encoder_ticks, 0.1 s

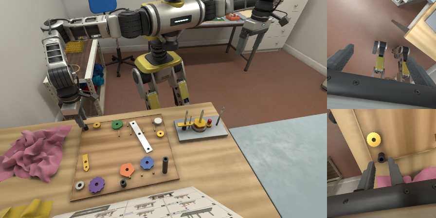R joints 98 120 -107 114 -98 83 -71, 203 -535 59, 0 0 -100, 92 -40 0, 28. L joints 112 49 -88 116 111 -100 69, 362 178 255, 0 0 -100, 0 -100 0, 110. Torso joints 356. Base. Camera 741 -510 571, -59 40 -71, 54 84 2
3168,3412,834,3343,937,2996,1236,28,3318,2610,1046,3372,3311,912,2835,110,356,0,0,2048

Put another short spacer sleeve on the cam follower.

3166,3410,831,3342,933,2992,1238,28,3318,2610,1046,3372,3311,912,2835,110,356,0,0,2048
